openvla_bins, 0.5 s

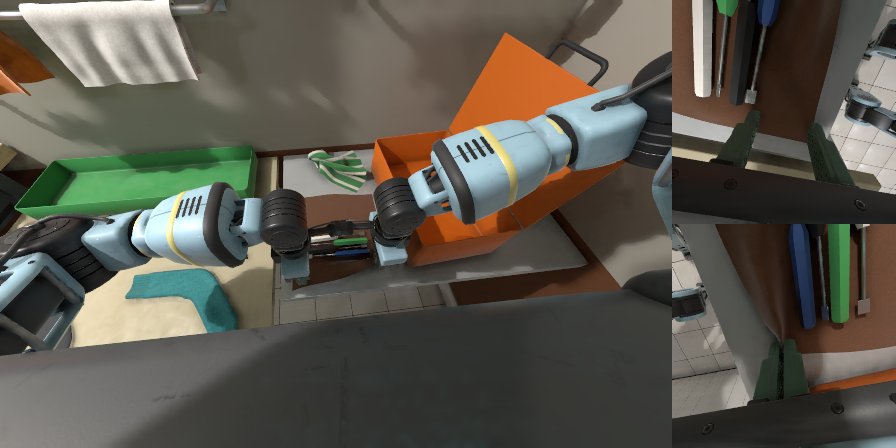R 104 81 539, 1 53 85, -15 -84 52, 3. L -80 104 524, 0 54 84, 13 84 -53, 50. Base. Head -6 57. Camera 1308, 0 -54 -84

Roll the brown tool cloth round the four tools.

128 128 128 128 128 128 0 124 130 129 128 128 128 116 128 128 128 128 128
